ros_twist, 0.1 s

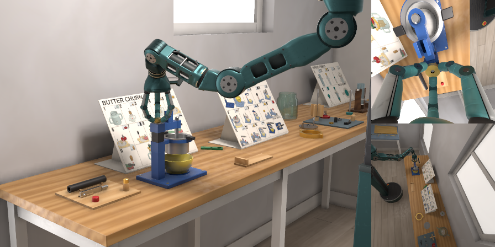R 623 199 233, -1 1 -100, -74 67 1, 26, tips 0 -22 151, 18 10 150, -18 10 151. Base. Camera -596 1305 567, 68 -70 -21, -71 -70 0

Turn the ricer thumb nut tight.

twist: {linear: {x: 0.003, y: 0.003, z: -0.003}, angular: {x: -0.01, y: -0.06, z: -0.30}}
gripper: {position: 0.012}
thumb: {thumb_x: 0.000, thumb_y: -0.048, thumb_z: 0.020}
index: {index_x: 0.050, index_y: 0.030, index_z: 0.030}
middle: {middle_x: -0.060, middle_y: 0.030, middle_z: 0.040}
cmd_vel: {linear: {x: 0.000, y: 0.000}, angular: {z: 0.00}}
